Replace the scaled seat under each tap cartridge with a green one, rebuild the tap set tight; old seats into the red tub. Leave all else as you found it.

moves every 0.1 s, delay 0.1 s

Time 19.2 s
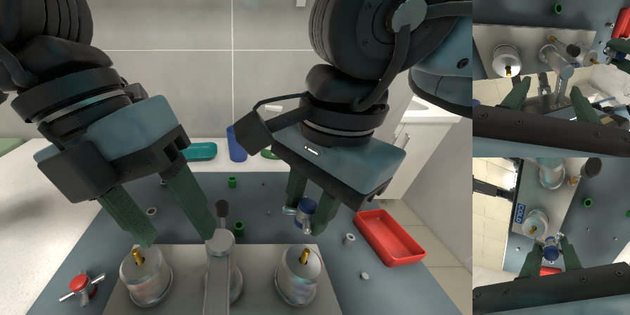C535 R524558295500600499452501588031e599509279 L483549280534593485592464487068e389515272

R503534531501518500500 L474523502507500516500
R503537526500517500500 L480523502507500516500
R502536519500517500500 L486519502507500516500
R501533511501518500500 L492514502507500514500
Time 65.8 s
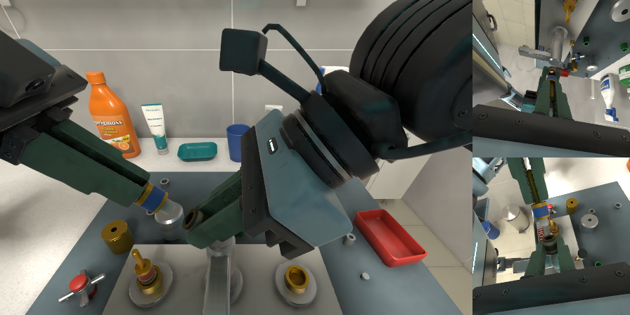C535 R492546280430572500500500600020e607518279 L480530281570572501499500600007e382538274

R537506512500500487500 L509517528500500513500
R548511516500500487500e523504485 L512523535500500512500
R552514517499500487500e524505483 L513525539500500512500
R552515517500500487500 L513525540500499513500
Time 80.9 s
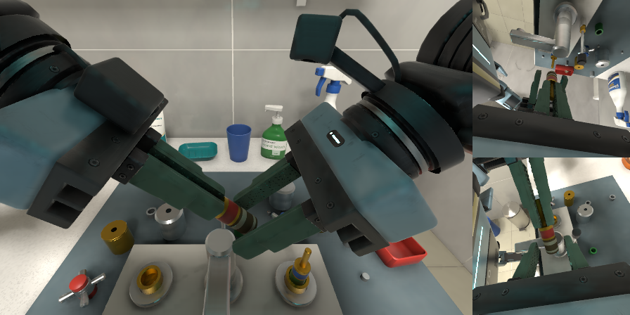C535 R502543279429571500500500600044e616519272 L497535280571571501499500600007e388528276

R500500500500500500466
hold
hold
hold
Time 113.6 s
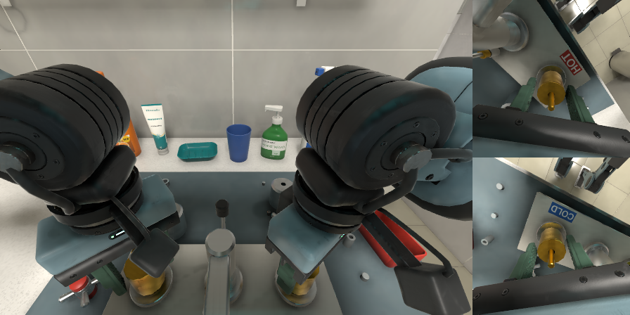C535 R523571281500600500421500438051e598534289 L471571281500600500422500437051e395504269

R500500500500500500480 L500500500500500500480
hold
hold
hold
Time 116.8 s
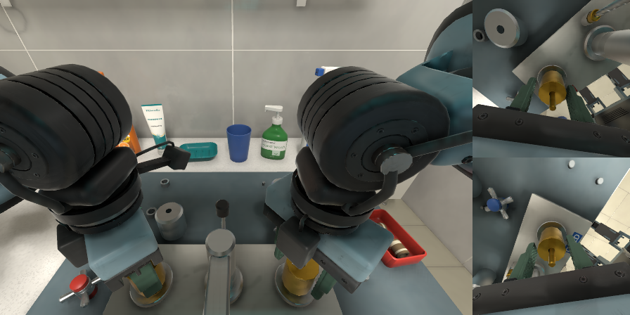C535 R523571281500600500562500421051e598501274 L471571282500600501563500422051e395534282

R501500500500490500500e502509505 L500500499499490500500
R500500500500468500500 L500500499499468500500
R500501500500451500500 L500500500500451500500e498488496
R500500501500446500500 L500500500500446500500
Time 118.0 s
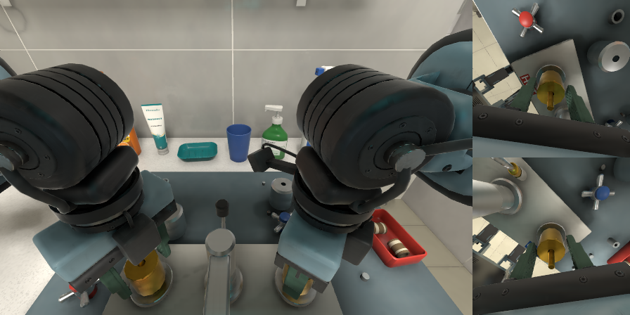C535 R523571281500600500537500593051e600519284 L471571282500600500536500593051e393520277

R500501500500446500500 L500500499500446499500e499486493
R500500500500445500500 L500500499500446500500
R500500500501445500500e500511504 L500499500500445500500
R500500500501445500500 L500500500500445500500
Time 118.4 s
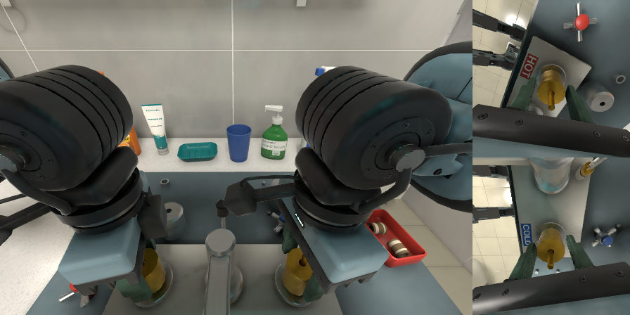C535 R523571281500600500456500590051e599525286 L471571281500600500455500589051e393514275

R500500500500446500500 L500500500500445500500e501485493
R500500500500446500500 L500500500500445500500
R501500500500445500500e498511504 L501499500500446499500e501486492
R500500500500445500500 L501500499500446499500
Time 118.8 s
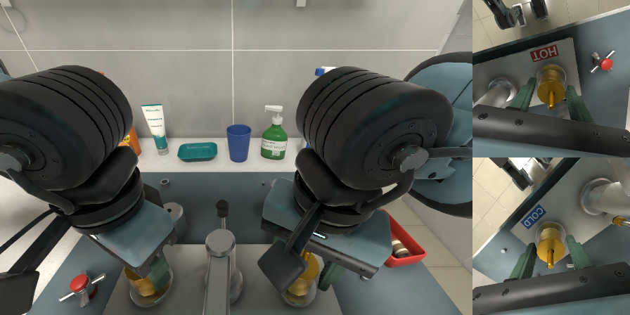C535 R523572281500600500404500528051e598531288 L471571282500600500404500527051e394509271

R500500500501446500500 L500500500500445500500e503485492
R500500500501445500500 L500500500499445500500
R500500500500452500500e499507502 L500500500499453500500
R500500500500468500500e501495499 L500500500500468500500e501498499
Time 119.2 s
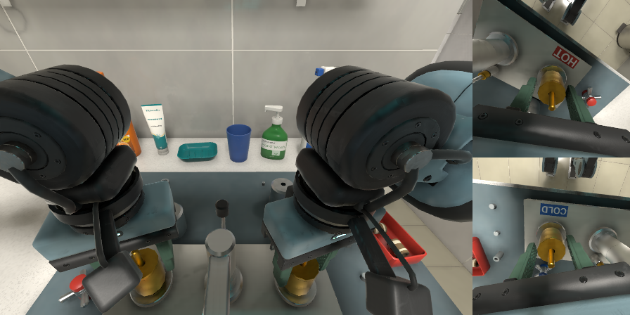C535 R523571281500600500413500451051e597536289 L471571282500600500413500451051e395503268

R500500500501483500500e501489497 L500500500500482500500
R500500500500493500500 Le499504502
R500500500
hold
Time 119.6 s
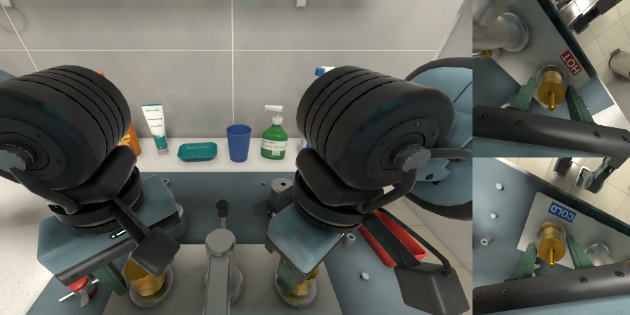C535 R523571281500600500422500438051e598534288 L471571281500600500422500437051e394504269

hold
R500500500500500500480 L500499500500500500480
hold
L500500500
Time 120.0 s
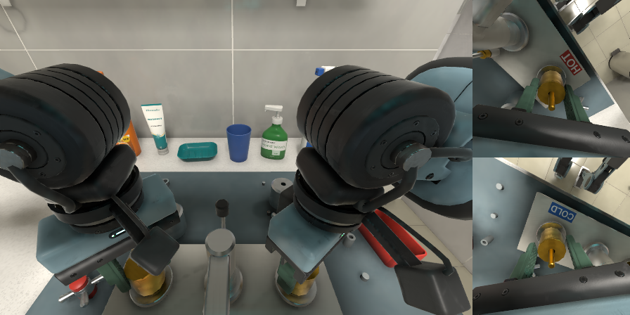C535 R523571281500600500422499438041e598534289 L471571281500600500422500437040e395504269

hold
R500500500500511500500 L500500500501511500500e498507504
R500500500500533500500 L500500500501532500500
R500500500500549500500 L500500501500548500500
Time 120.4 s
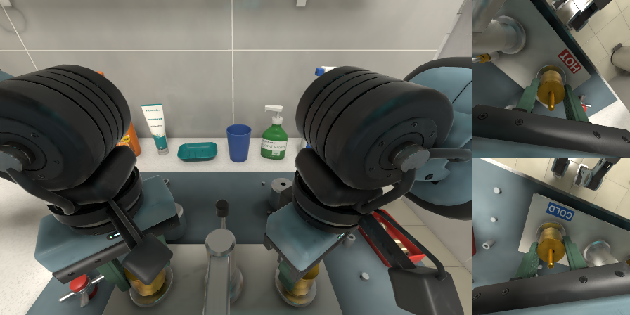C535 R523572281500600500409500458040e598532288 L470571281500600500410500456040e394507271

R500500500500553500500e502487496 L500500501500554500500
R500500500499554500500 L500500501500555500500
R500500500499555500500e501485495 L500500501500555500500
R500500500499555500500 L500500501501554500500
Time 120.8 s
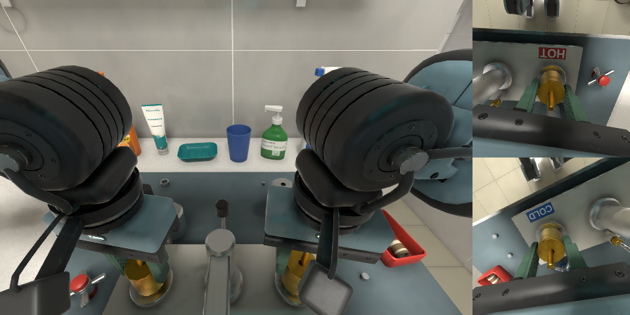C535 R523572281500600500407500537040e599527286 L470571281500600499407500537040e393514274

R500500500499555500500 L500500501501554500500e500511505
R500500500499555500500 L501500501500555500500
R499500500499555500500e500486495 L501500501500555500500
R499499500499554500500 L501499501500555500500
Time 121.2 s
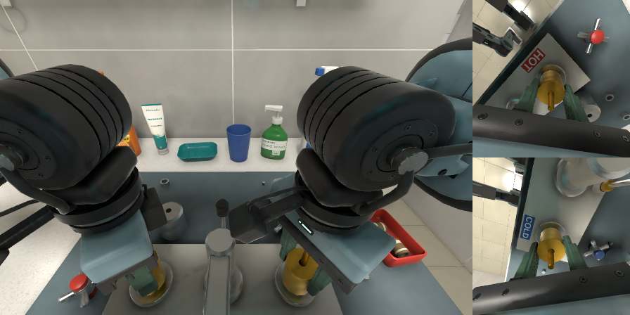C535 R523571281500600500466500594040e600521284 L470571281500600500464500593040e393520277

R499499500499554500500e500484494 L501499501500555500500e501510505
R499499500499555501500 L501499501500555500500
R499499500499555501500 L500499501500555500500
R499499500499555501500e499484493 L500499501500555500500e501511503
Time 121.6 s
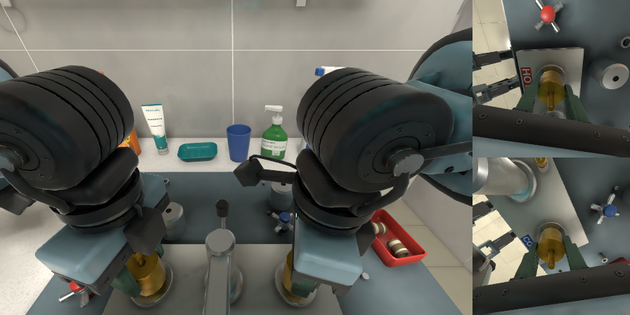C535 R523572281500600500546499589040e600515282 L471571281500600500546500589040e393525279

R499499500499555501500 L500499501500555500500
R499499500500555501500 L500499501500554500500
R499499500500554501500e499485492 L500499500500554500500e502510504
R499499500500554501500 L500499500500555500500
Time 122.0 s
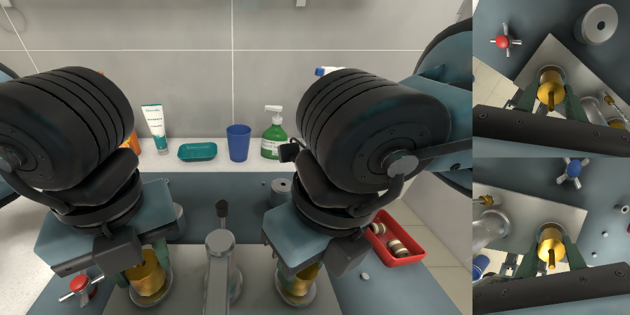C535 R523572281501600500597499525040e599508278 L471571281500600500596500527040e394530281

R499499500500555501500e498483490 L500499500500555500500
R499499500500555501500 L500499501500555500500e501509503
R499499500500555501500 L499499501500555500500
R499499500500547501500 L499499501501547500500e502506502
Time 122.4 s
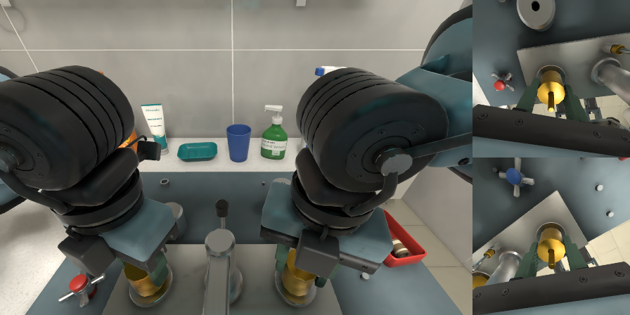C535 R523571281501600500584499446040e597500274 L471571281500600500585500447040e395535283

R499499500500533501500e500497498 L499499501501533500500e499496499
R499499501500520501500 L499499500500519500500e497492497
R500499501e502503501 L498499500500510501500
R500499501501504500500e501502501
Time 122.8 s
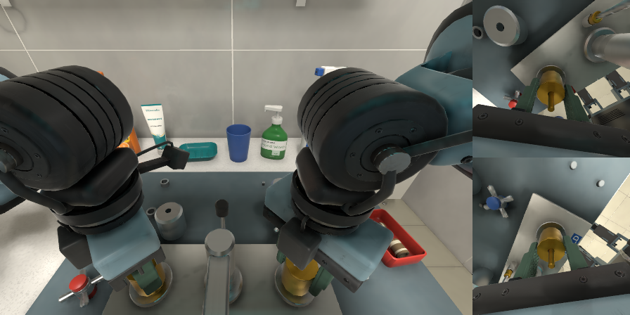C535 R523572281500600499563500423042e597500274 L471571281500600500564500423041e394534282

hold
hold
R499499500500502500510 L499499500500501501510
hold
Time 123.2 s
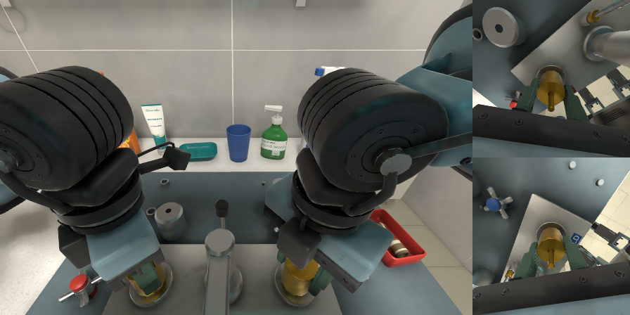C535 R523572281500600500563500422044e597501274 L471571281500600500564500423047e395534282

hold
L500500500500501500500
R501497500500497500517 L500498500500498500517
R501489500500490500500e504508503 L500493500500492500500
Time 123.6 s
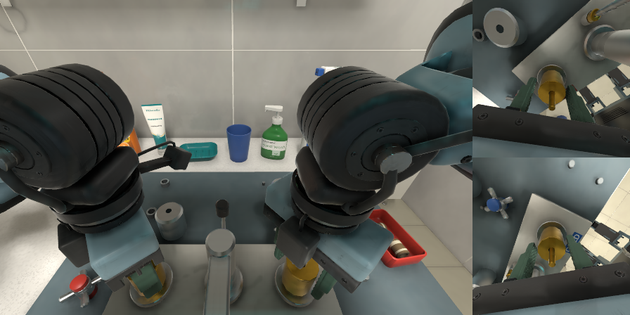C535 R523571281500600500563500423066e598501274 L471570282500600500564500423065e395533282

R501485504500485500500e506515508 L500488501500488500500e499487496
R501489512500483500500e505519511 L500485502500487500500e498479494
R502495523500483500500e503520511 L500488507500486500500e498480494
R503501535500484500500 L499494516500486500500e500491497
